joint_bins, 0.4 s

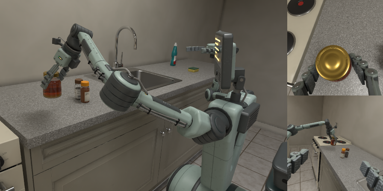R joints 67 41 13 134 -75 85 30, 348 -130 283, 46 89 -7, 88 -46 -8, 116. L joints -39 123 60 81 -90 83 42, 646 457 138, 52 22 -83, 39 -92 0, 68. Torso joints 223. Camera -162 874 399, 59 -74 -32, -76 -64 8

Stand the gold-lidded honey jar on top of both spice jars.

127 128 129 128 128 128 128 255 128 131 129 127 131 128 127 124 128
